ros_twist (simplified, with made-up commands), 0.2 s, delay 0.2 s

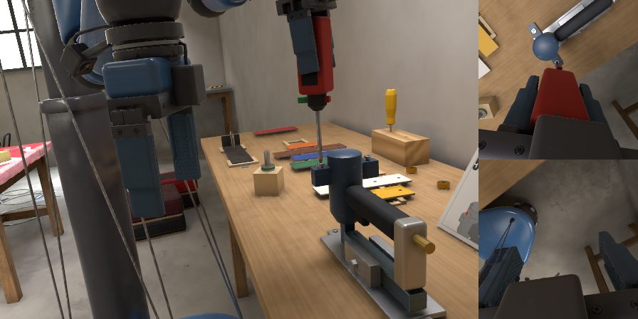R 324 -504 214, 0 0 -100, 0 -100 0, 94. L 471 -252 310, 11 -4 -99, -41 -91 0, 46. Base. Camera 483 -848 328, -23 94 -25, 97 21 -11

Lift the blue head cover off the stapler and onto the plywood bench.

right_twist: {linear: {x: 0.106, y: 0.157, z: 0.009}, angular: {x: 0.00, y: 0.00, z: 0.21}}
right_gripper: {position: 0.090}
left_twist: {linear: {x: 0.019, y: 0.093, z: 0.059}, angular: {x: 0.00, y: 0.00, z: 0.00}}
left_gripper: {position: 0.036}
cmd_vel: {linear: {x: 0.000, y: 0.000}, angular: {z: 0.00}}
